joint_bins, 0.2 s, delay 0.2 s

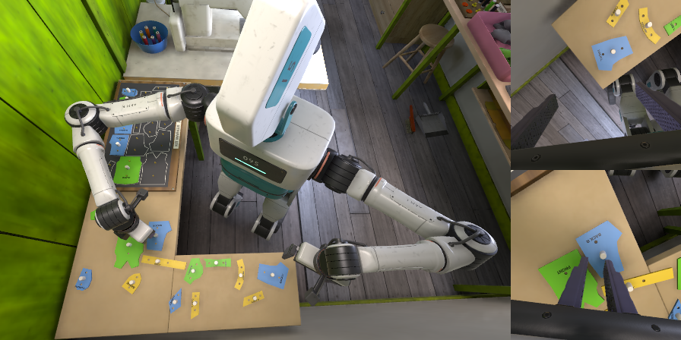R joints 88 52 -90 108 -91 89 63, 437 -233 73, -1 0 -100, 12 99 0, 26. L joints 143 70 -121 133 -65 93 -121, 301 279 200, 0 0 -100, 0 -100 0, 128. Torso joints 299. Base. Camera 426 100 958, -39 -12 -91, -46 88 9

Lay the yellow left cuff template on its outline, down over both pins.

132 96 124 101 130 125 78 52 128 128 128 128 128 128 128 255 128 128 128 128
